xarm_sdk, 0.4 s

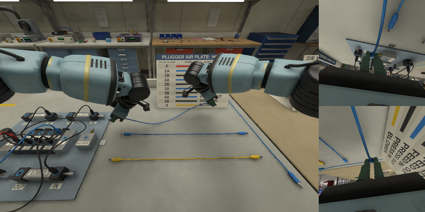R 631 -277 85, 7 -62 -78, 99 12 -1, 12. L 534 193 85, 8 62 -78, -100 8 -3, 12. Base. Head -1 41. Camera 213 -1 427, 76 -1 -65, -1 -100 0
right.set_servo_cartesian([631.2, -277.1, 85.0, -179.4, 38.4, 97.4])
right.set_gripper_position(91)
left.set_servo_cartesian([534.1, 193.5, 84.7, -177.6, 38.7, -93.2])
left.set_gripper_position(91)
base.move(0.0, 0.0, 0.0)
head.move(-0.8, 40.8)

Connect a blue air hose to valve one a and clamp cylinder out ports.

right.set_servo_cartesian([634.1, -240.2, 145.5, -179.4, 20.6, 97.9])
right.set_gripper_position(0)
left.set_servo_cartesian([543.8, 171.4, 145.8, -176.4, 20.9, -90.2])
left.set_gripper_position(0)
